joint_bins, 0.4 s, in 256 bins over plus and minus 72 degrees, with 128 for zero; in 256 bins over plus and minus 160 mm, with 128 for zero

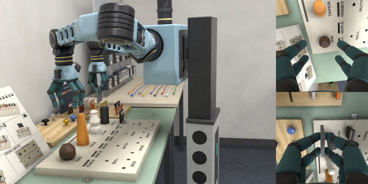R joints 79 26 -77 108 -98 101 71, 406 -41 986, 1 0 -100, -99 -16 -1, 1, tips 19 -8 130, 19 10 130, -19 9 130, -19 -8 130. L joints 46 110 -43 137 -77 83 -147, 303 362 1013, 0 0 -100, -100 0 0, 60, tips 18 38 131, 19 -38 131, -19 -38 131, -19 38 131. Torso joints 710. Base. Camera -294 1181 1238, 37 -91 -19, -93 -37 -4

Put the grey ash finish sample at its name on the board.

131 113 116 141 129 121 157 0 128 128 128 128 128 128 128 128 128 128 128 128 131 127 125 128 127 129 129 137 128 128 128 128 128 128 128 128 128 128 128 128 129 128 128 128
